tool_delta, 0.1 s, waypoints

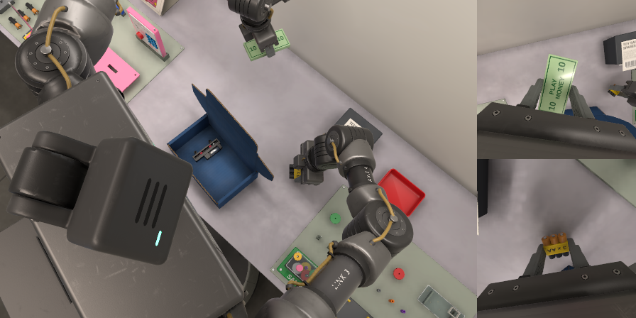R 164 1179 283, -23 97 1, -3 0 -100, 42. L 63 968 569, 21 97 9, 38 0 -93, 51. Base. Camera 1222, -1 97 26, 100 1 0

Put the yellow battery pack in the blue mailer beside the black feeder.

R492510426505499523495 L500499499500500501496 B500500500
